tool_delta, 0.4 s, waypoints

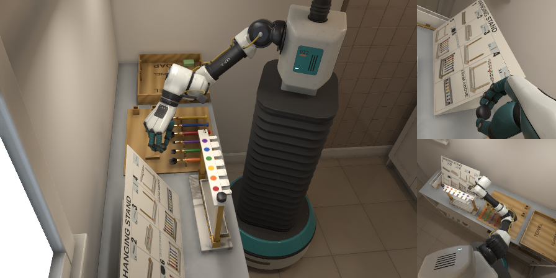R -102 808 835, -1 100 -5, -52 -5 -85, 21, tips 15 29 124, 23 65 125, 6 65 125, -10 42 56, -22 42 51. Base. Camera 1016, 4 68 73, 100 -6 0

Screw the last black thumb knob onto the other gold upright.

R581542459502501447485t500512497i499495499m500495498r499500501l500500500 B500500500
